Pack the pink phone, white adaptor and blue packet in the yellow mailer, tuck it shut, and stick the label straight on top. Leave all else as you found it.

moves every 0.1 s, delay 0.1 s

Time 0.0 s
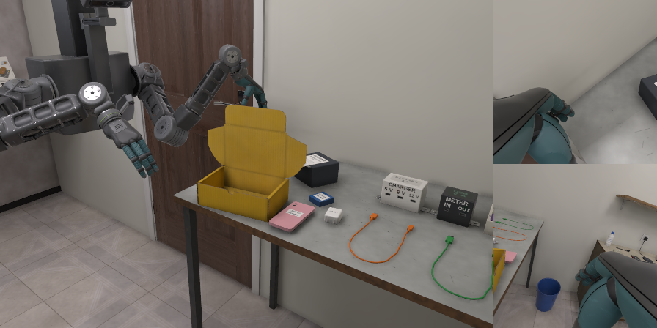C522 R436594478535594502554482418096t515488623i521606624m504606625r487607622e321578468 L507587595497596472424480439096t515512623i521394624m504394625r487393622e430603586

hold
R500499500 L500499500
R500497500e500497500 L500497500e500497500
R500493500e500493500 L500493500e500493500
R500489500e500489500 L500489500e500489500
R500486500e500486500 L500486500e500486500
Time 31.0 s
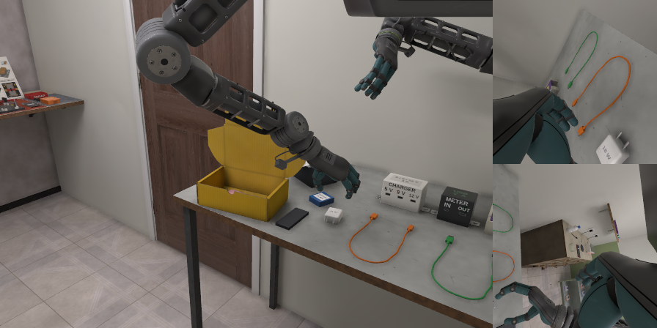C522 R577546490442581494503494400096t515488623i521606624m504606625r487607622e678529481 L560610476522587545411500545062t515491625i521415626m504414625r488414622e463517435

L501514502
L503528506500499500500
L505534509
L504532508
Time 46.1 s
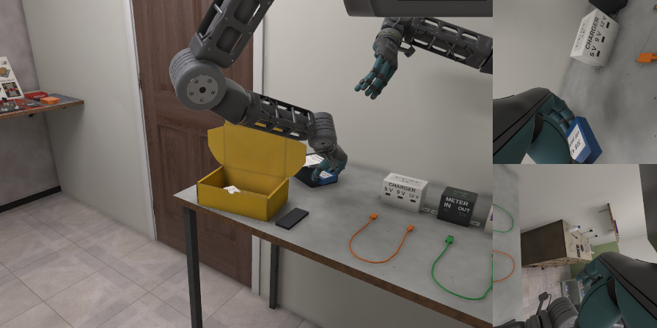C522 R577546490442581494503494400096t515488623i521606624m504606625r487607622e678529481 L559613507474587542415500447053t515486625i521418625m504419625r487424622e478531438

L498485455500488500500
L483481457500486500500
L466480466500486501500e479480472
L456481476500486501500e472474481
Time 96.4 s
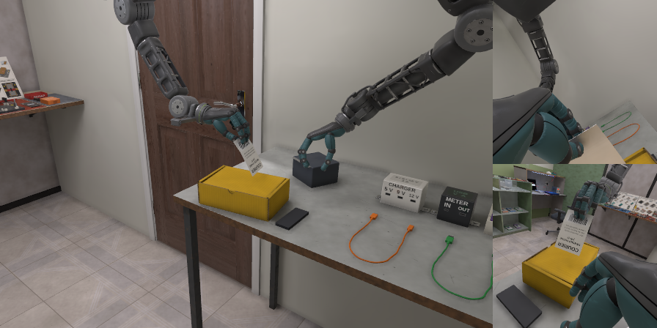C522 R551604507483593467405493530036t515521624i521572625m504573625r487573622e628505466 L498587509561574471433567532000t515459623i523448624m505447624r490457556e414498567

hold
hold
hold
hold
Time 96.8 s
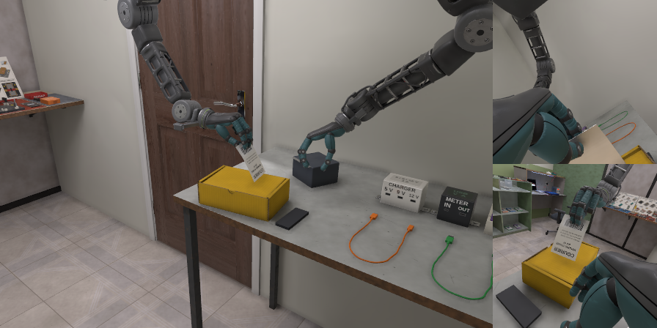C522 R551604507483593467405493530036t515521624i521572625m504573625r487573622e628505466 L500590507560574470434567533000t514459623i523448624m505447624r490457556e415500566

L500500501
hold
hold
hold
L501505500498501501500
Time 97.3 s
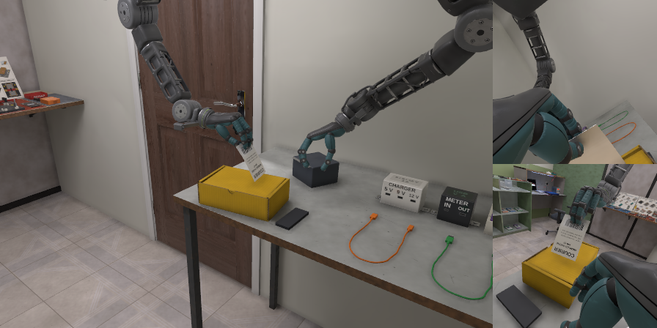C522 R551604507483593467405493530036t515521624i521572625m504573625r487573622e628505466 L500590507560574470434567533000t514459623i523448624m505447624r490457556e415499566

L503509501497502502500
L503511501497501501500
L499512501
L493511502499500499500e508506500
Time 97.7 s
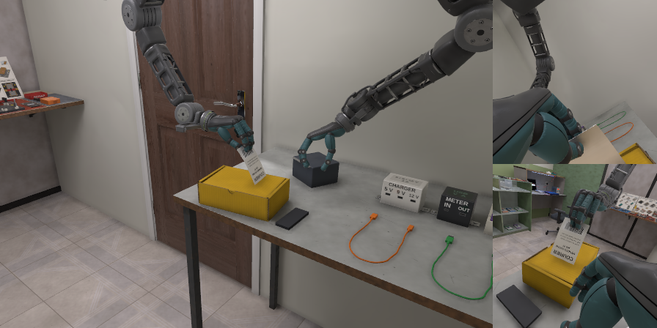C522 R551604507483593467405493530036t515521624i521572625m504573625r487573622e628505466 L501593507558574467433567532000t514459623i523448624m505447624r490457556e418501567

L490510505499500498500e506504500
L489511507499500497500
L489512505499500497500
L490512505499500498500
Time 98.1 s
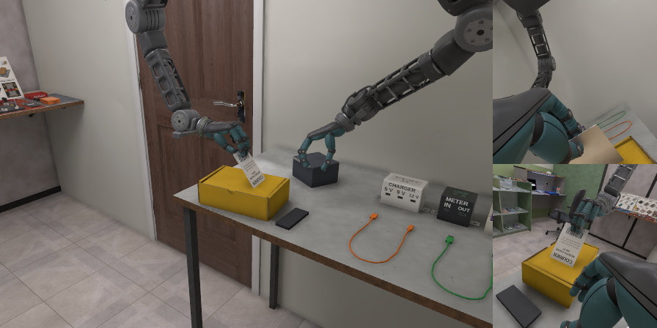C522 R551604507483593467405493530036t515521624i521572625m504573625r487573622e628505466 L497598509560572465435569531000t514459623i523448624m505447624r490457556e421504566

L490512506499500498500t499489496
L491513504499500498500
L492514504499500498500
L493514504499500499500
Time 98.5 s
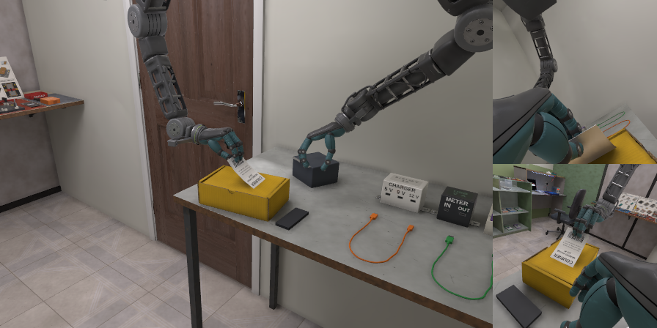C522 R551604507483593467405493530036t515521624i521572625m504573625r487573622e628505466 L493603511563569464437572530000t514459623i523448624m505447624r490457556e423507564

L494515504499500499500
L495515502499500499500
L496515502499500499500
L497509501500500499500
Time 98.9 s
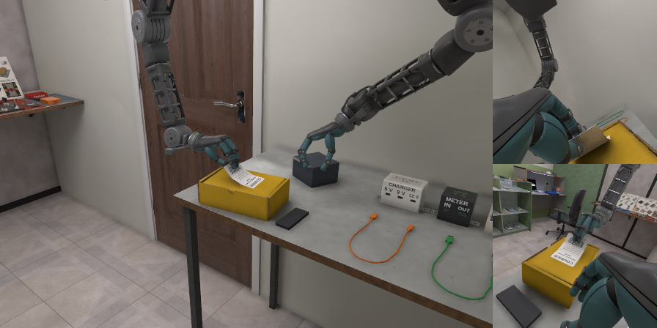C522 R551604507483593467405493530036t515521624i521572625m504573625r487573622e628505466 L490609512564567463439574529000t514459623i523448624m505447624r490457556e427511560

hold
hold
hold
L502499499503500506500t500492497i499505498m500504498
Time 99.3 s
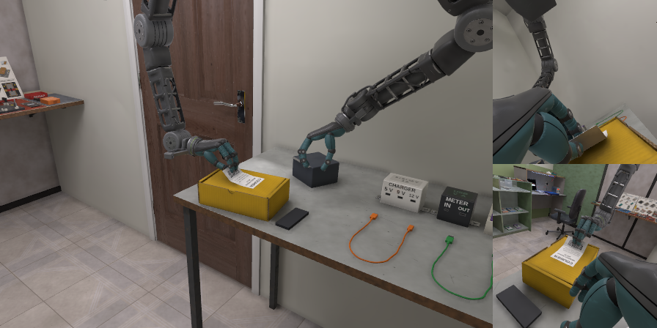C522 R551604507483593467405493530036t515521624i521572625m504573625r487573622e628505466 L490611513565567463440574529000t514459623i523448624m505447624r490457556e428513559

L504498498507500512500t500497499i500502499m500501499
L505497498509501515500t500501500i500499500m500499500
L506497497509501514500t500503500i500497500m500497500
L506498497508500514500t500505500i500495500m500495500
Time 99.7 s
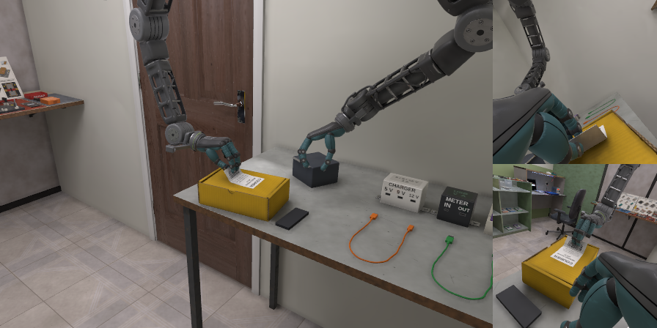C522 R551604507483593467405493530036t515521624i521572625m504573625r487573622e627505466 L490611512557576467432565533000t514459623i523448624m505447624r490457556e424508563

L506499497508500514500t500520501i500482501m500483501r500502504e491489507
L507499497509500514500t501536500i500476501m500477501r500501505e492492504
L507500496509501515500t501544498i500471501m500474502r500501505e490495498
L506501495508501515500t501536495i501480500m501480500r500501506e487498490
